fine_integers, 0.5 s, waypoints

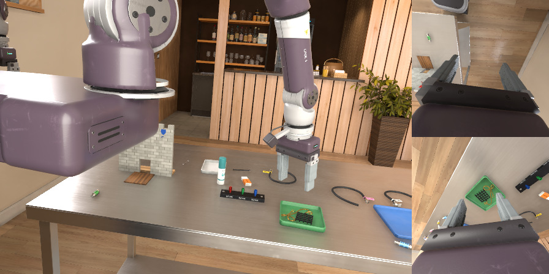R 436 -455 140, 14 -9 -99, 55 83 0, 69. L 354 394 293, 0 0 -100, 0 100 0, 94. Camera -355 -421 439, 93 25 -26, 28 -96 7
43572,-45510,14048,8598,28570,-691,6864,35364,39425,29348,3,-31413,-30,9400

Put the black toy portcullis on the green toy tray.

done
